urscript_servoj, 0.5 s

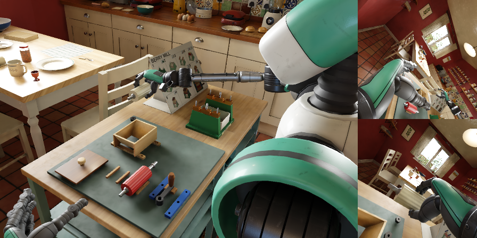R joints 65 58 -72 79 17 -22 64, 696 -357 221, 56 0 -83, 83 0 56, 44, tips 15 15 125, 23 74 125, 6 74 125, -10 43 56, -22 42 51. L joints -2 0 42 125 86 -77 39, 410 279 322, 31 -95 8, -95 -30 12, 96, tips 15 12 123, 21 -106 124, 4 -106 125, -13 -107 122, -28 -104 102. Torso joints 317. Base. Camera 38 479 738, 42 -74 -52, -85 -52 5
servoj([1.1323, 1.0173, -1.2540, 1.3869, 0.3015, -0.3807, 1.1223]) # right
rq_move(138) # right
set_thumb([0.015, 0.015, 0.125]) # right
set_index([0.023, 0.074, 0.125]) # right
set_middle([0.006, 0.074, 0.125]) # right
set_ring([-0.010, 0.043, 0.056]) # right
set_little([-0.022, 0.042, 0.051]) # right
servoj([-0.0430, -0.0042, 0.7262, 2.1765, 1.4967, -1.3409, 0.6837]) # left
rq_move(0) # left
set_thumb([0.015, 0.012, 0.123]) # left
set_index([0.021, -0.106, 0.124]) # left
set_middle([0.004, -0.106, 0.125]) # left
set_ring([-0.013, -0.107, 0.122]) # left
set_little([-0.028, -0.104, 0.102]) # left
set_torso([0.317])
set_base([0.000, 0.000, 0.0000])

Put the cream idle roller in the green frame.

servoj([0.6780, 1.1841, -0.7869, 1.3628, -0.0291, -0.0775, 1.3355]) # right
rq_move(177) # right
set_thumb([0.018, 0.050, 0.114]) # right
set_index([0.021, 0.056, 0.120]) # right
set_middle([0.006, 0.057, 0.119]) # right
set_ring([-0.010, 0.042, 0.056]) # right
servoj([-0.0448, -0.0054, 0.7276, 2.1751, 1.4988, -1.3415, 0.6808]) # left
set_base([0.000, 0.000, -0.0001])
